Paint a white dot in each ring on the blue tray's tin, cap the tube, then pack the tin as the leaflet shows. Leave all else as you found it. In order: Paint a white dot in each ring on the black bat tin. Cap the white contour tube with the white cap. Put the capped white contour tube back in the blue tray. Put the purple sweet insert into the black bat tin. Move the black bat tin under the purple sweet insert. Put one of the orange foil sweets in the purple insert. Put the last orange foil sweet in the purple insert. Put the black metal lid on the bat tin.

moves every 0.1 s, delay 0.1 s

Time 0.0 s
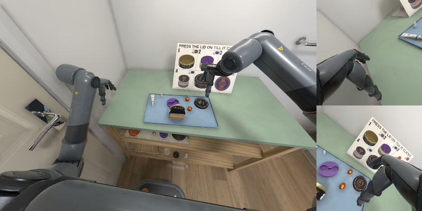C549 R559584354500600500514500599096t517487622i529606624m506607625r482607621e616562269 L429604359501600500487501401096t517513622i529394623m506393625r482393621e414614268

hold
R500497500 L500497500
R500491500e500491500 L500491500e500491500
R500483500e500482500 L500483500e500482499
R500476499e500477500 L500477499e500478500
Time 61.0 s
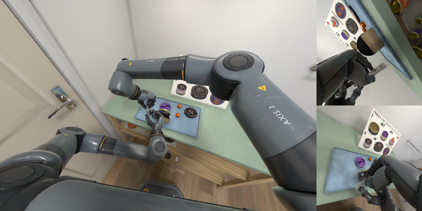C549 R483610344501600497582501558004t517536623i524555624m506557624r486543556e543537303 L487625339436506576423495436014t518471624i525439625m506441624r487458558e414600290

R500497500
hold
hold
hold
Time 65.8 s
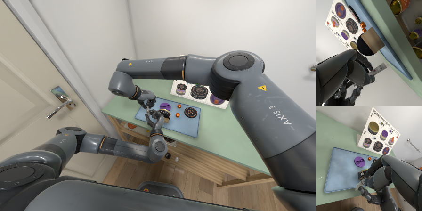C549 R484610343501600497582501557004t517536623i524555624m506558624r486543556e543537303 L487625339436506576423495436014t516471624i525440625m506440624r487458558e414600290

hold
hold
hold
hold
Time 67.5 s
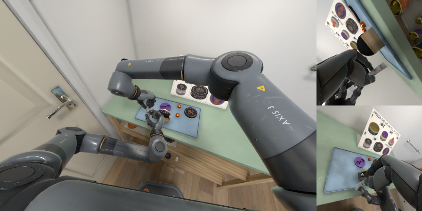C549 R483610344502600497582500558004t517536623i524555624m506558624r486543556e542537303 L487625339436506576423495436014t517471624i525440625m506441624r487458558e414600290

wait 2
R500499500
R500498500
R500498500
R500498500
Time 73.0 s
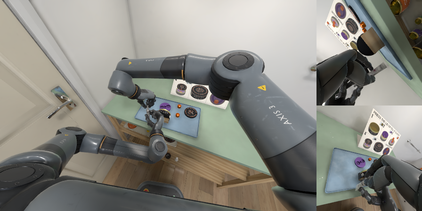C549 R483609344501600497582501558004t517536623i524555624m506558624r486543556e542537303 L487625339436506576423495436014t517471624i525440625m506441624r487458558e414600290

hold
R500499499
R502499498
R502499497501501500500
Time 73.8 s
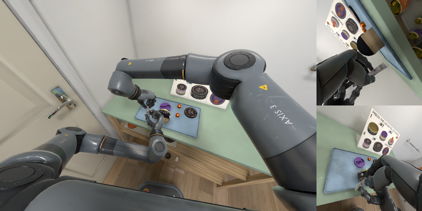C549 R484609343501600498582501557004t517536623i524555624m506558624r486543556e543536303 L487625339436506576423495436014t517471624i525440625m506441624r487458558e414600290

R501502500
R500502500
R500500500
hold
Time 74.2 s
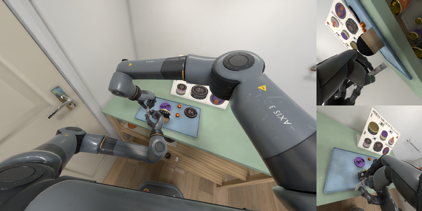C549 R484610344501600498582501557004t517536623i524555624m506558624r486543556e542537303 L487625339436506576423495436014t517471624i525440625m506441624r487458558e414600290

hold
hold
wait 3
R500499499
R500498499
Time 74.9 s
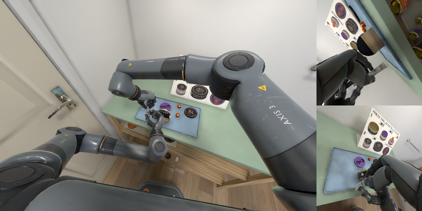C549 R484610343501600498582501557004t517536623i524555624m506558624r486543556e543537303 L487625339436506576423495436014t517471624i525440625m506441624r487458558e414600290

R500498500
R500498500
hold
R500499500
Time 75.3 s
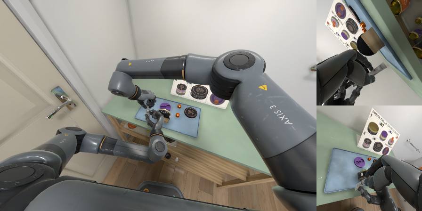C549 R484609343501600498582501557004t517536623i524555624m506558624r486543556e543536303 L487625339436506576423495436014t517471624i525440625m506441624r487458558e414600290

hold
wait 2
R500500500499500500500
R498499500
R498500500
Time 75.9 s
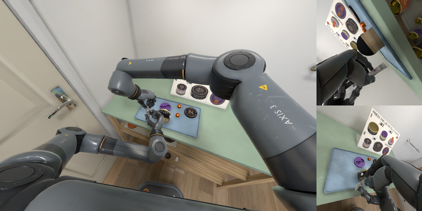C549 R484609343501600497582501557004t517536623i524555624m506558624r486543556e543536303 L487625339436506576423495436014t517471624i525440625m506441624r487458558e414600290

R499501500500499500500
R500502500
R500502500
R500502499
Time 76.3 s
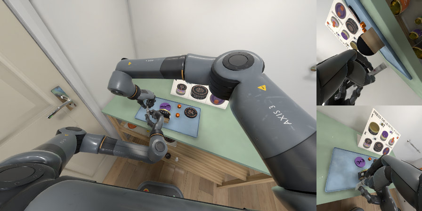C549 R483610344501600497582501558004t517536623i524555624m506558624r486543556e542537303 L487625339436506576423495436014t517471624i525440625m506441624r487458558e414600290

R500502499
R500502500
R500503500
hold
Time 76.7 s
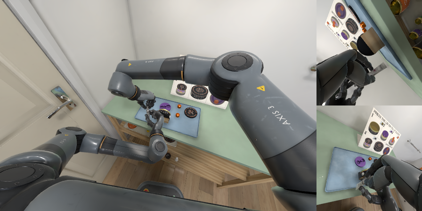C549 R483610344501600497582501557004t517536623i524555624m506558624r486543556e542537303 L487625339436506576423495436014t517471624i525440625m506441624r487458558e414600290

R500502499
R500502499
R500502500
R500502500
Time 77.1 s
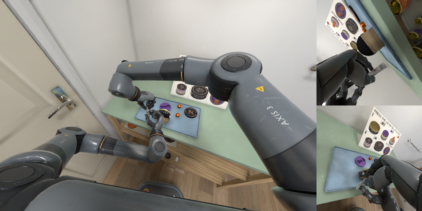C549 R483611343501600497582501557004t517536623i524555624m506558624r486543556e542538303 L487625339436506576423495436014t517471624i525440625m506441624r487458558e414600290

R500503499
R500500500 L500500500
hold
hold
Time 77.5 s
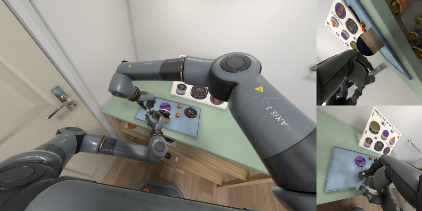C549 R483612343501600497582501558004t517536623i524555624m506558624r486543556e542538303 L487626339436506576423495436014t517471624i525440625m506441624r487458558e414600290

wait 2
Rt499508497m500493496
hold
R500499499
hold
R500499500
R500499500
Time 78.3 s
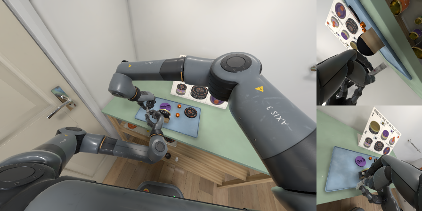C549 R483612343501600497582501557004t517536623i524555624m506558624r486543556e542538303 L487625339436506576423495436014t517471624i525440625m506441624r487458558e414600290

hold
hold
R500501500t500505499i500499500m500495499 Lt501490498
R500502500500503500500r500500501 Lt501489497
R500502500500515499500 Lr500499499
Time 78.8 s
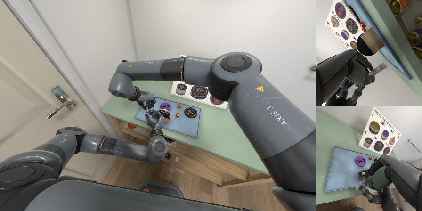C549 R483612343501600497582501557004t517536623i524555624m506558624r486543556e542538303 L487625339436506576423495436014t517471624i525440625m506441624r487458558e414600290

R500501500500527498500
R500501500500533498500t500506498e474509494 Li500506498m500504498
R500501500500532499500t500507498i500498499m500495497 Lt500492498i500505499m500503499
R500500500500519499500t500508498m500494497e484503495 Lt500497500i500502500m500501500
